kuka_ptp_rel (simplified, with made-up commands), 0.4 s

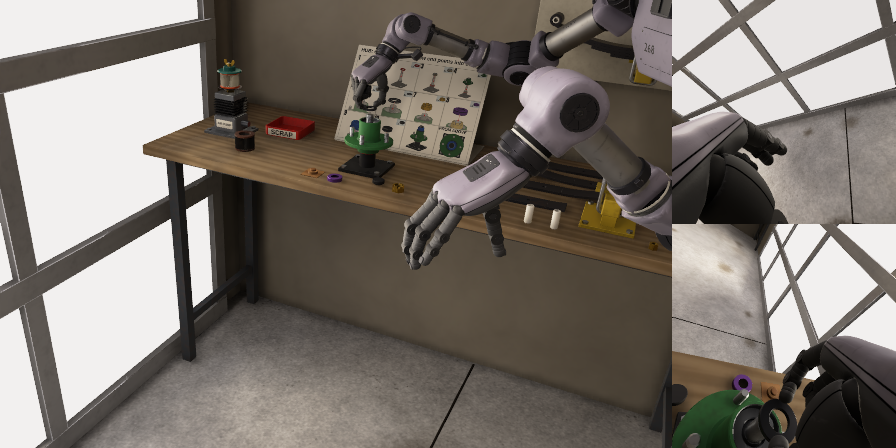R joints 23 46 84 64 -76 -32, 551 -512 167, 2 1 -100, 88 47 2, 17, tips 16 23 108, 23 67 110, 5 44 65, -12 41 58, -27 39 53. L joints 33 28 98 28 -93 4, 594 423 255, 0 0 -100, -100 0 0, 96, tips 15 12 123, 26 -105 124, 5 -106 125, -16 -106 122, -40 -102 103. Torso joints 508. Base. Camera 845 1126 644, -12 -89 -44, -99 11 4

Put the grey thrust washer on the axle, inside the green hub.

R: PTP_REL {A1 0.31, A2 -0.02, A3 -0.32, A4 -0.04, A5 -0.12, A6 -0.22}
R: GRIP(2.1)
L: PTP_REL {A1 0.10, A2 -0.23, A3 -0.08, A4 -0.18, A5 -0.01, A6 -0.03}
SET_base({forward 0.2, left -0.5, turn_left 0.02})
